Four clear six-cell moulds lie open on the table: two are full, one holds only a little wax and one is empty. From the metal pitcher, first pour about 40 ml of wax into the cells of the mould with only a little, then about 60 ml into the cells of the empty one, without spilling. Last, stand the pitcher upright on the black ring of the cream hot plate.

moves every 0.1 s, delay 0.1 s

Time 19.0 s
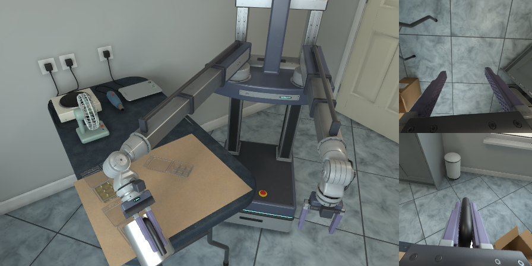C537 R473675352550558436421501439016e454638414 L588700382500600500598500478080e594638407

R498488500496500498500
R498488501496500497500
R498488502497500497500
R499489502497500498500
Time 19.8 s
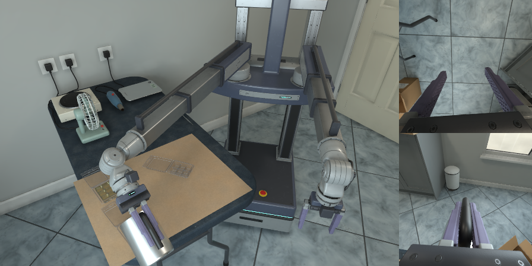C537 R472668352554548430421500439016e451638417 L588700382500600500598500478080e594638407

R500497502
hold
R499497503500500501500
R499497503
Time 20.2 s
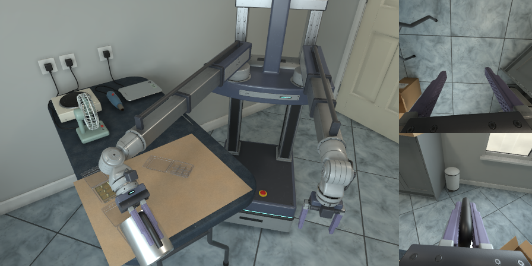C537 R471667352554547430421500439016e450638418 L588700382500600500598500478080e594638407

R499497503500500500500
R499497503
R499497503
R499498503
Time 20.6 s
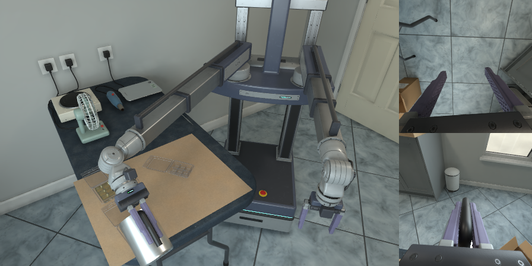C537 R471667353554546430421500439016e450638419 L588700382500600500598500478080e594638407

R499498503
R499497503
R499497504500500500500
R499497504
